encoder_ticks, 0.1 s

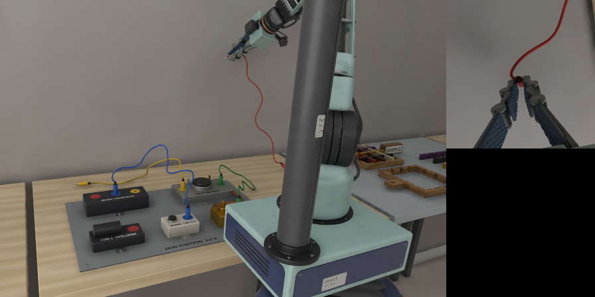R joints 35 23 13 85 50 36 38, 717 -163 415, 80 21 -56, -60 20 -78, 11. Torso joints 403. Base. Camera -506 491 524, 84 -44 -31, -44 -89 6
2446,2309,2195,3019,2619,2458,2483,11,403,0,0,2048

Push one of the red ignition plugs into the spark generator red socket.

2415,2287,2225,3059,2599,2426,2397,0,403,0,0,2048
